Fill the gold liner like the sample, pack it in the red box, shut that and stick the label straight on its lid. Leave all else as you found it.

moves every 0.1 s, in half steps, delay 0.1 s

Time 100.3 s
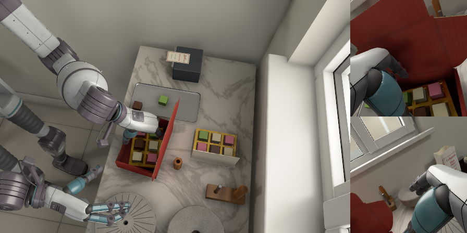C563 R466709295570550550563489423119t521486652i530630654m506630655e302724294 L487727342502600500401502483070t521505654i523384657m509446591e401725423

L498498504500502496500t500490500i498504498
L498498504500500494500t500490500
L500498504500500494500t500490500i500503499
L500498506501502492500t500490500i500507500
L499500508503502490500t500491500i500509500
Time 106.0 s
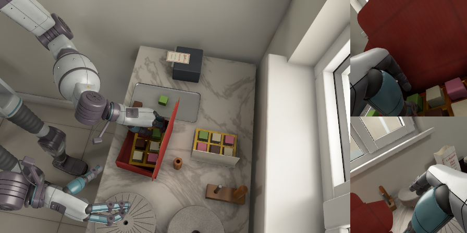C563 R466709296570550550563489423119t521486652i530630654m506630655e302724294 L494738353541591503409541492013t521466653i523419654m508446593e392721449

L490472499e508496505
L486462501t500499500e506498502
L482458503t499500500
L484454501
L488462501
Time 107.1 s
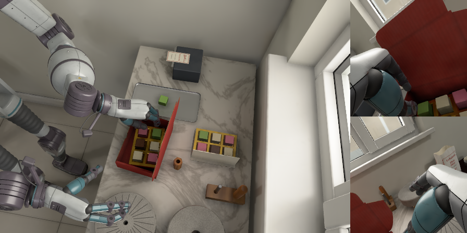C563 R466709296570550550563489423119t521486652i530630654m506630655e302724294 L489725353541591503409541492013t521465653i523419654m508446593e393721449

L500456500
L500444500e525498492
L500450500
L500466500
L500484500
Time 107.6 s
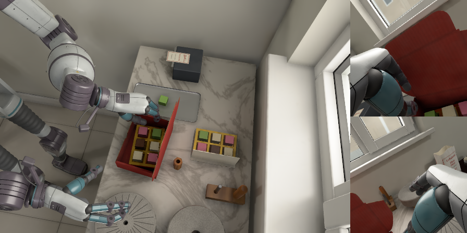C563 R466709295571550550563489423119t521486652i530630654m506630655e302724294 L489714353541591503409541492013t521465653i523419654m508446593e398721447

hold
hold
hold
B500499500
B500496501
B499492501
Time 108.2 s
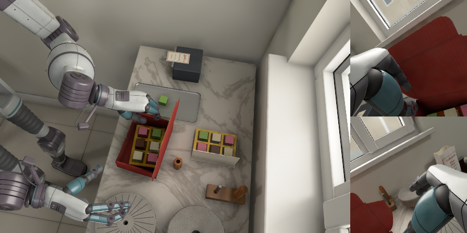C563 R466709295570550550563489423119t521486652i530630654m506630655e302724293 L489713353541591503409541492013t521465653i523419654m508446593e398721446

B499487502
B499482502
B498478503
B498475504
B498471505
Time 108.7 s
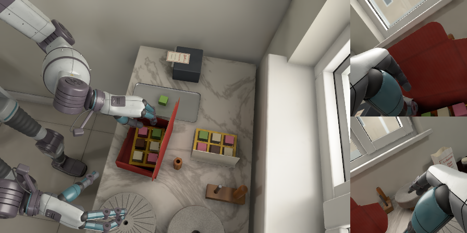C563 R462709289570550550563489423119t521486652i530630654m506630655e298724285 L486713347541591503409541491013t521465653i523419654m508446593e393721438

B498468505
B497466505
B497464505
B497462506
B497460506
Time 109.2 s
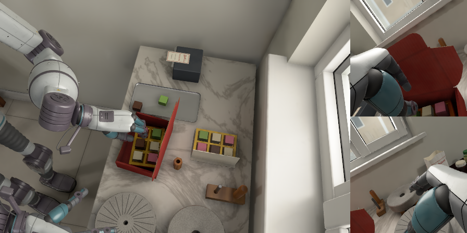C563 R456709276569550552565489424119t521486652i530630654m506630655e292724268 L478713334541591504410541490013t521465653i523419654m508446593e383721423

B497460506
B497460506
B497460506
B497461505
B497463505
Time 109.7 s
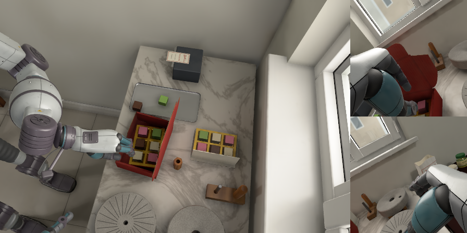C563 R449709259568550553566489426119t521486652i530630654m506630655e285724248 L470713318541591505410541488013t521465653i523419654m508446593e373721405

B497465505
B498467505
B498470505
B498474504
B498478503
